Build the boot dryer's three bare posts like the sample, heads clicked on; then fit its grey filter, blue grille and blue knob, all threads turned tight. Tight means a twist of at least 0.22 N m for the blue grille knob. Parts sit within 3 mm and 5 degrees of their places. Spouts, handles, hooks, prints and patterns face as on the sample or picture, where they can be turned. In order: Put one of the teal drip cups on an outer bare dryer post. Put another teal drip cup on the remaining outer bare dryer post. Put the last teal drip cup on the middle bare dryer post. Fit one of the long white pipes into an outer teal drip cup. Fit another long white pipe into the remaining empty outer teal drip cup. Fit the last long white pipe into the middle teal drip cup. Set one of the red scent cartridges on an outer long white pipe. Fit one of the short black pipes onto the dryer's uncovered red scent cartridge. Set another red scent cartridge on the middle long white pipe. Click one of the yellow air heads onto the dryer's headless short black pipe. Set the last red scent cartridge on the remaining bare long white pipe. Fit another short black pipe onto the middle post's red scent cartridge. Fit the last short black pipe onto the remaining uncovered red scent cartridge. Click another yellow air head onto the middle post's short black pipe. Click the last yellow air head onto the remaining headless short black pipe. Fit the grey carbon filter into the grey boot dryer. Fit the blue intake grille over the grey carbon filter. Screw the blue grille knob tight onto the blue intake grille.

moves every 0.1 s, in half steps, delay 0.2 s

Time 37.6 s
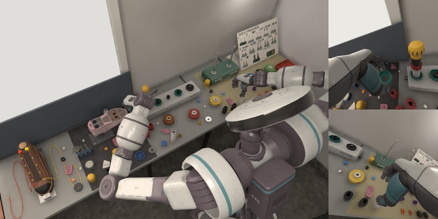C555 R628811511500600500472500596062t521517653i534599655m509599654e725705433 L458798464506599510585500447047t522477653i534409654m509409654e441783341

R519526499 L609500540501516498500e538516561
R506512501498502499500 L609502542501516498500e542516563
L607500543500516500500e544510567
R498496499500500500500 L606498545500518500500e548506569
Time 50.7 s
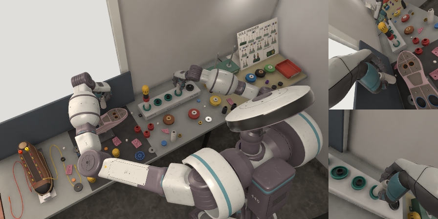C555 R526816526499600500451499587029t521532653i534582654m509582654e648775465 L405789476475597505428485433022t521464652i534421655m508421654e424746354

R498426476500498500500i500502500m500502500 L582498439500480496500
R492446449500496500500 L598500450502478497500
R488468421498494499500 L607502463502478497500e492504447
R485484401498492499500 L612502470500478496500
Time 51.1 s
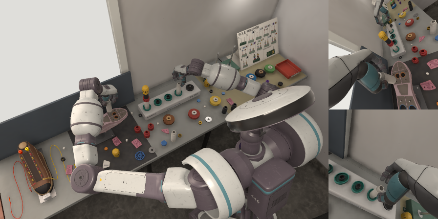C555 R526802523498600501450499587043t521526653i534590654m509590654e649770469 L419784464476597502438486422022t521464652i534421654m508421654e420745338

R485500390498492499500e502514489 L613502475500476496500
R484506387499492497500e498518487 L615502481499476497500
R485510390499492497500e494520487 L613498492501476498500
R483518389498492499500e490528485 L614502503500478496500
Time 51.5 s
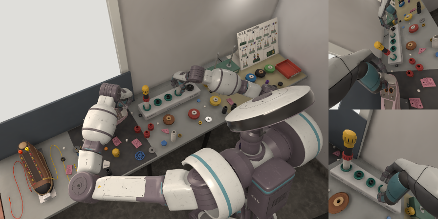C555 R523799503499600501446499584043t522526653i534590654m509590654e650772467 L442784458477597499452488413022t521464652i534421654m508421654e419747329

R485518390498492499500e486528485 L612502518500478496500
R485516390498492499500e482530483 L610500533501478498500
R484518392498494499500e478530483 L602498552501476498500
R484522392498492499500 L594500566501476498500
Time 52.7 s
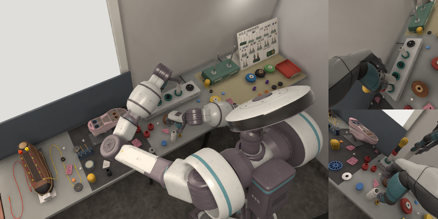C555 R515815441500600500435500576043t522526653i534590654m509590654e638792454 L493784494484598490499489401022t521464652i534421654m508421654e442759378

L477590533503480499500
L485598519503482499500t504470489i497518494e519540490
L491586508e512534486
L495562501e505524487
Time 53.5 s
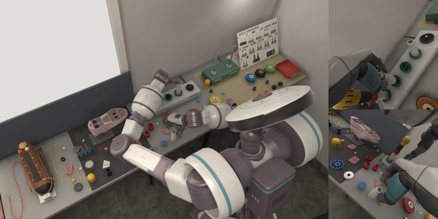C555 R514817440500600500435500576043t522526653i534590654m509590654e638793453 L489808505487598488517491402022t521464652i534421654m508421654e451767382

hold
hold
R503516499 L500510500501500503500
R504536500 L502522501
R504558500 L503532499
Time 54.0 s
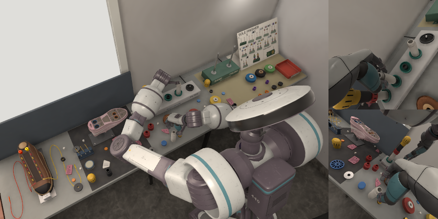C555 R514817440500600500435500576043t522526653i534590654m509590654e638793453 L489808505487598489516491402022t521464652i534421654m508421654e451767382

R502566501e521512484 L502528501499500502500
R501560498e517510487 L500528500
R500544500e511508488 L500526500
R500522500502500501500e507504492 L498518499
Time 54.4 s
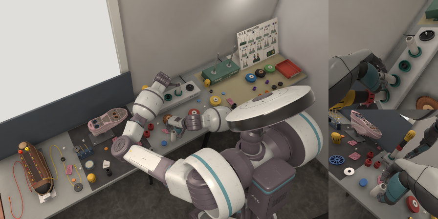C555 R515827439500600500435500576043t522526653i534590654m509590654e642795450 L489813505485598489517491402022t521464652i534421654m508421654e452769382

hold
hold
hold
R499502502t500501500i500499500m500499500 L500502500t503477493i497514495m500512495
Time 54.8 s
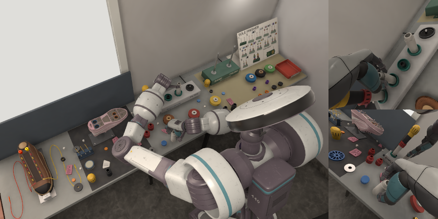C555 R515833439500600500435500576043t522526653i534590654m509590654e643796448 L489817505485598489517491402022t521464652i534421654m508421654e453770381

Rt500504500i500495500m500496500 Lt501492499i499505499m500504499
R500502500 Lt500501500i500499500m500499500
Ri500495500m500496500 L500500500
R500500500t500503500i500495500m500496500 Li500499500m500499500
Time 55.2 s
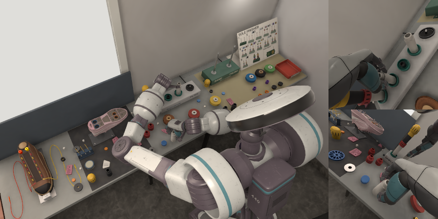C555 R515833440500600500435500576039t522528653i534587655m509587654e643796448 L489817505485598489517491402024t521465653i534421655m508421654e453771381

Ri500495500m500496500 L500496500t500500499i500499500m500499500
Rt500503500i500495500m500496500 L498482499t500502500i500497500m500497500
Rt500503500i500495500m500496500 L498464499t500506500i500493500m500492500
Rt500499500i499500500m500496500 L498438499t500510501i499489500m500489500
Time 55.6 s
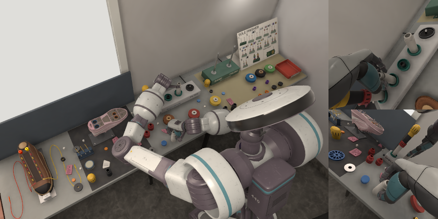C555 R515833440500600500435500576030t522531653i534581655m509583654e644796448 L489816505485598488517491402027t521466652i534418655m508419655e453771381

Rm500496500 L501426491t501510501i499490500m501490500e483470506
Rm500495500 L498434467501502498500e469476482
Rt500509499i500494499m500498499 L495456437502506497500i500498500
Rt501517497i500491498m500496498 L491486407501508494500t500501500
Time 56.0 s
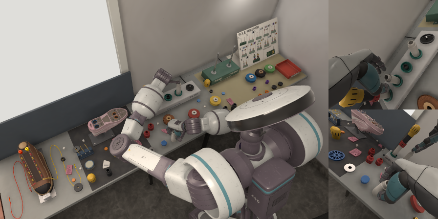C555 R515833440500600500435500576029t522530653i533580655m509578654e644796448 L489803504485598489517492402048t521476653i534407655m509407655e450766382

Rt500512498i500494499m500499499 L489506392502510492500
Rt501512497i499493498m500496498 L487522386502510492500
R500498500t502514497i499492498m500495498 L484530387504510493500e451512381
R500484500t502515496i498491497m500494497 L476536394502510492500
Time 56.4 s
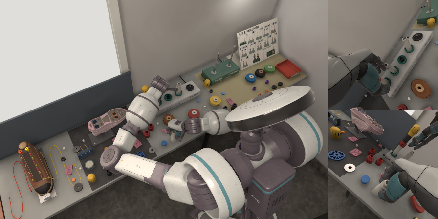C555 R515833439500600500435500576025t521533653i534579655m509578654e644796448 L487801485488599493510494401051t522478653i534406655m509406654e441767368

R499464502t503517496i498489497m500492497 L461542399502512492500
R498434511500502500500 L441546415502512492500
R497414521500504500500t503518496e478474531 L423552433502510492500
R495414553500506500500t503519495i498488497m499492497e477464540 L409552461503510490500
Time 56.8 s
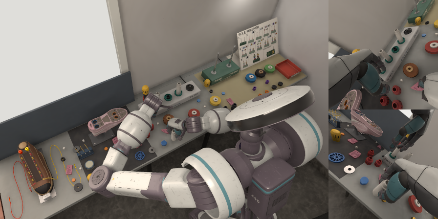C555 R515828440500600500435500576024t521534653i534578655m509578654e643796449 L482808464492600496502496400051t522478653i534406655m509406654e432769343

R492430581499508497500t503522494i498487496m499491497e483460541 L401558484502510492500
R490452605499508497500t503523493m499490496e492462537 L409566498502510492500
R490464614500508500500i498486495e497464533 L426572501504508493500
R490482617500508500500t504523493e503470527 L453568498
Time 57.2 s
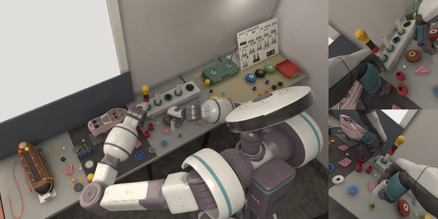C555 R514812452500600500438500579023t521534653i534578655m508577654e639790456 L463819457497600499494499400051t522478653i534406655m509406654e427765324

R490488617502508501500e500472523 L478552499
R489492619502508501500e497472521 L495526501
R489498619502510501500e493476519
R489500619502510501500e490478517 L500502500
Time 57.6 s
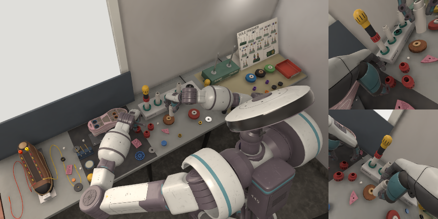C555 R511808476500600500443500582023t521534653i534578655m508577654e639783462 L455831457500600500492500400051t522478653i534406655m509406654e427766320

R489500619502508501500e486478517
R490504614502508501500e484480516
R491510608502508501500
R492518581
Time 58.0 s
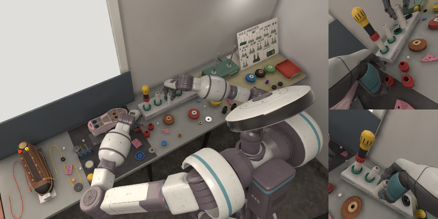C555 R509808500501600500448501585023t521534653i534578655m508577654e636778466 L455832457500600500492500400051t522478653i534406655m509406654e427767320

R495524553
R498518524
hold
hold
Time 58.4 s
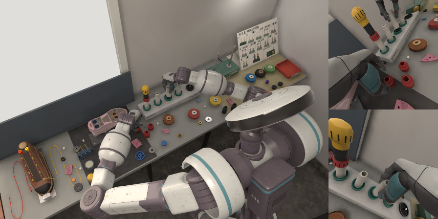C555 R508811516500600500450501587023t521534653i534578655m508577654e632776468 L455832457500600500492500400051t522478653i534406655m509406654e427767320

hold
hold
hold
R500510500500500504500 L502514501
R502518501499500506500 L501530503500502500500
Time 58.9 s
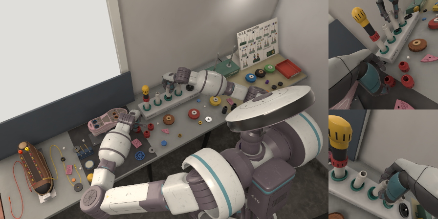C555 R508812516500600500450500587023t521534653i534578655m508577654e633776468 L455832457500600500492500400051t522478653i534406655m509406654e427767319

R502524501 L502550501
R499522502501500503500 L499556502
R498524499 L500552500
R500522500 L500538500500500500500
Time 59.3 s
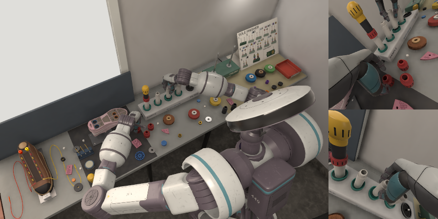C555 R508815516497600500451499587023t521534653i534578655m508577654e634778466 L455838457500600500491500400051t522478653i534406655m509406654e428769320

R502512501 L500518500
hold
Rt505523494m500491497 L500500500
hold
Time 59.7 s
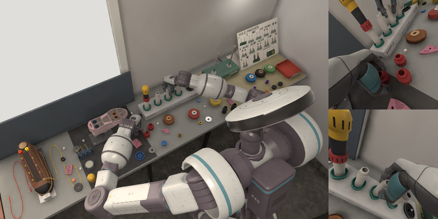C555 R508818516497600500451498587023t521534653i534578655m508577654e634779465 L455846457500600500491500400051t522478653i534406655m509406654e431772321

R500504500498500499500t504517496i498489497m500493498 Lt500498500i500502500m500502500
Rt501506499i499496499m500498499 Lt500495500i500505500m500505500
Rt499500500i500501500m500500499 Lt500495500i500505500m500505500
R500502500t499500500m500501500 L499502502t500495500i500505500m500505500
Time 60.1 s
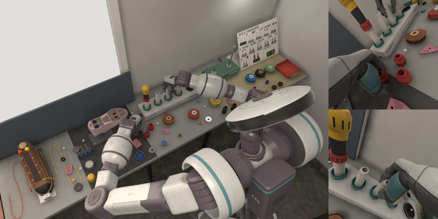C555 R508818516497600500450499587023t522534653i534578655m508577654e634779465 L455846457500600500491500400049t522477653i534407655m509407654e431772321

Rt500500499i500501500m500501500 Lt500496500i500505500m500505500
Rt500499500m500501500 L500500500t500496500i500505500m500505500
R500498500t500498500i500503500m500503500 Lt500496500i500505500m500505500
R500482500t500494500i500509500m500509500 Li500502499m500501499
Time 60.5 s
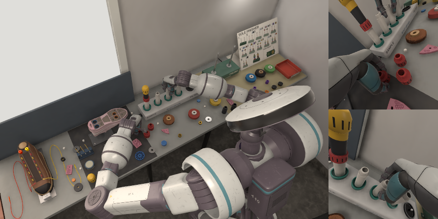C555 R508818516497600500451499587027t521532653i534580655m508579654e634779465 L455846457500600500491500400037t522472653i534414655m509414655e431772321

R500462500t500492500i500510499m500511500e502482513 Lt501487497i499505498m500505498
R502436501t500495500m500508500e501472519 Lt501478494i499509497m500508496
R505420499t500499500i500502500e501470522 Lt502476493i499511497m499510496
R527428493500506500500e517478514 Li498513498m499511497
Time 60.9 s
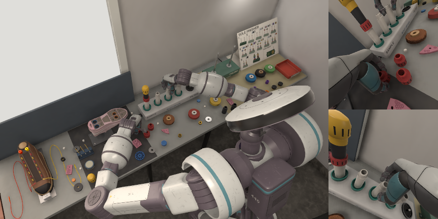C555 R508813516497600500451499587043t521525653i534589654m508588654e634778466 L455846457500600500491500400034t522470653i534415654m509415654e431772320

R554452487500512500500e539486504 L500498500t502478494i498513497e496494502
R584478482498518499500 L500482500
R603494478498522499500 L502462501
R613510475498526499500 L509438501498496499500
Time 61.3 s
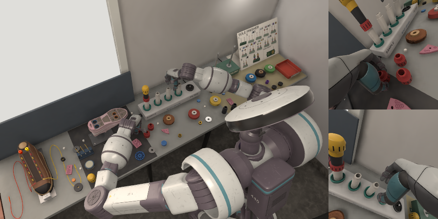C555 R515800514497600501455498590044t521526653i534590655m509590654e638773469 L455846457500600500491500400033t522469653i534415655m508415654e430772321

R612520474498526499500 L516414505500490500500
R612522474499524497500e590494471 L534402513500484500500
R612526474498524496500e591490470 L556408519499480502500
R612528477498526496500e591486467 L577418526497478501500
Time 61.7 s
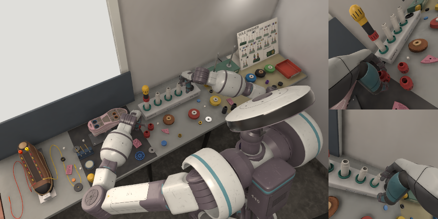C555 R538802509496600500472499596044t521526653i534590655m509590654e656774464 L457831458500600500496500400033t522469653i534415655m508416654e428768320

R612530477498526496500 L590430531498478499500
R611528476499524497500 L596440534500478500500
R611528476499524497500 L599450536500476500500e533528586
R612528474499524497500 L599452541499476502500
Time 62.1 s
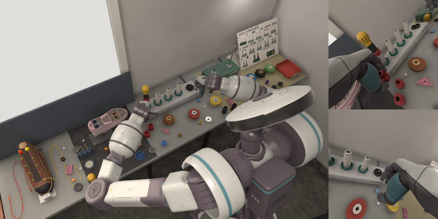C555 R561807504498600500489499599044t521526653i534590655m509590654e675771457 L473815463501600500511500401033t522469653i534415655m508416654e430770329

R611528476498526499500 L596452551499478502500
R609534475498526499500e582452462 L583456564500478500500
R605538478499524497500 L563460578500478500500
R600544479498522496500 L525472593499478502500e549494607
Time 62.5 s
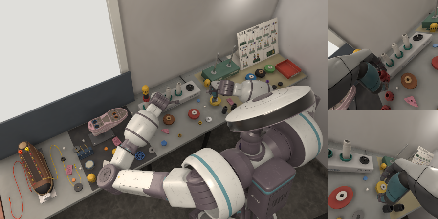C555 R584813499498600501507500600044t521526653i534590655m509590654e694765448 L492805472500600500528500404033t522469653i534415655m508416654e438776348

R590550480498520499500 L489484602499478502500e540484590
R564550486498514499500 L462498603500478500500e532482572
R536544490 L453510593500482500500e529486558
R514524496 L457520570502488501500
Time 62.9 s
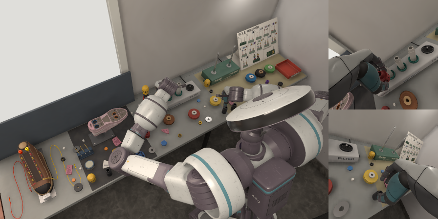C555 R604823495499600500523500597044t521526653i534590655m508590654e708754440 L496800492500600499543499410033t522469653i534415655m508416654e449776370

R503508499 L471524546
R500500500 L485520519
hold
hold
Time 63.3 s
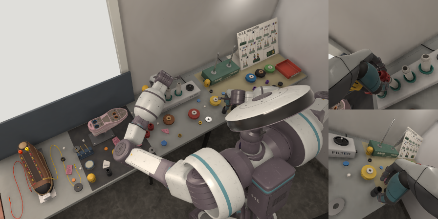C555 R607827494500600500524500597044t521526653i534590655m508590654e711753438 L489803505500600499550499413033t522469653i534415655m508416654e454774379

hold
hold
hold
R498514499 L502510501502500501500t503469490i498517495m500515494
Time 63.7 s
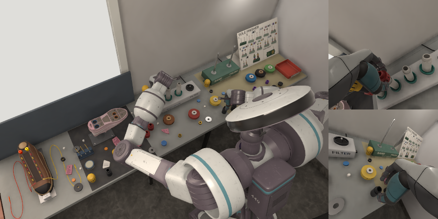C555 R607827494500600500524500597044t521526653i534590655m508590654e711753438 L488804505500600500549500413033t522469653i534415655m508416654e454774379

R498532496 L504520500t503467490i498518495m500516494
R498552496 L503528499502500501500t503467489m500517493
R498562499 L500526500
R498556499 L500526500
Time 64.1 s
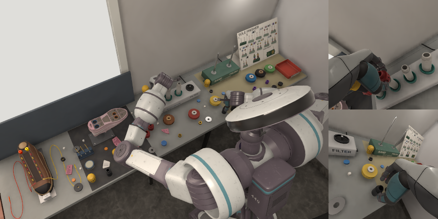C555 R606831494500600500524500597044t521526653i534590655m508590654e710755438 L489807505500600500549501413032t521469653i534416655m509416654e454775378

R500538500503500499500 L500528500
R500520500 L500522500
hold
hold
